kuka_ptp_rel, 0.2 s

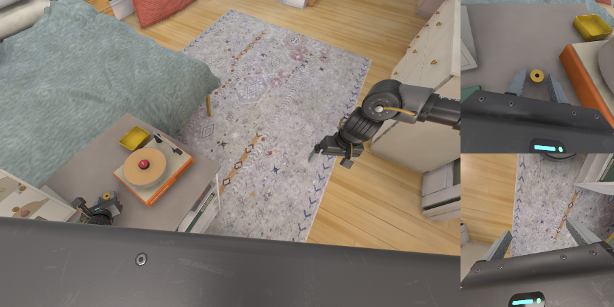R joints 78 44 -102 100 -70 -12 145, 482 -299 136, 1 -1 -100, 0 100 -1, 110. L joints 6 56 -94 105 85 -49 -126, 315 506 17, 69 43 -58, 53 -85 0, 42. Torso joints 852. Base. Camera 117 36 753, 51 2 -86, 8 -100 2

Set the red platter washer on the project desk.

L: PTP_REL {A1 -0.11, A2 0.92, A3 0.22, A4 2.16, A5 0.57, A6 0.03, A7 -1.75}
